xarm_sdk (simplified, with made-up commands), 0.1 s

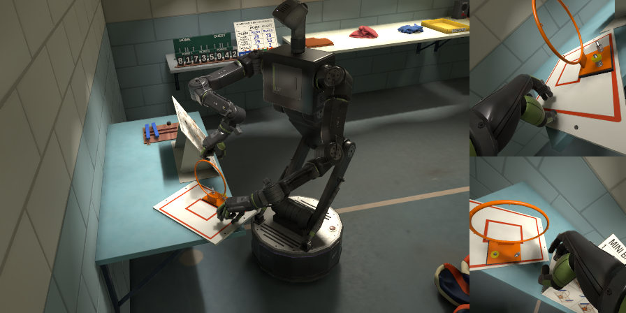R 497 -74 856, 2 -3 -100, 86 -51 4, 17, tips 17 25 106, 17 69 108, 6 43 74, -10 40 66, -21 39 59. L 631 137 739, 26 -32 -91, -57 71 -41, 30, tips 15 -25 124, 24 -69 125, 6 -70 125, -10 -40 66, -22 -39 59. Base. Camera 1428 1037 1724, -59 -62 -51, -70 71 -6
right.set_servo_cartesian([497.0, -74.4, 856.1, 177.8, 1.0, 59.3])
right.set_gripper_position(146)
right.move_thumb(17.0, 24.7, 106.3)
right.move_index(17.2, 69.1, 108.0)
right.move_middle(6.2, 43.3, 74.3)
right.move_ring(-10.1, 40.2, 65.8)
right.move_little(-21.3, 38.7, 59.3)
left.set_servo_cartesian([630.6, 136.7, 738.6, -155.7, 0.3, -141.1])
left.set_gripper_position(262)
left.move_thumb(15.0, -24.8, 124.0)
left.move_index(24.0, -69.3, 125.3)
left.move_middle(6.5, -69.5, 125.0)
left.move_ring(-10.0, -40.3, 65.7)
left.move_little(-21.6, -39.1, 59.5)
base.move(0.0, 0.0, 0.0)

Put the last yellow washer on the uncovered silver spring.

right.set_servo_cartesian([494.2, -113.3, 895.0, 176.4, -0.7, 63.5])
right.set_gripper_position(145)
right.move_thumb(17.0, 24.6, 106.6)
right.move_index(17.2, 69.1, 107.9)
right.move_middle(6.3, 43.3, 74.4)
right.move_little(-21.0, 38.8, 59.3)
left.set_servo_cartesian([628.1, 137.9, 729.6, -156.0, 0.2, -141.2])
left.set_gripper_position(391)
left.move_thumb(13.1, -10.3, 125.2)
left.move_index(24.0, -69.5, 125.3)
left.move_middle(6.4, -69.7, 125.1)
left.move_ring(-10.1, -40.4, 65.8)
left.move_little(-21.3, -39.1, 59.5)
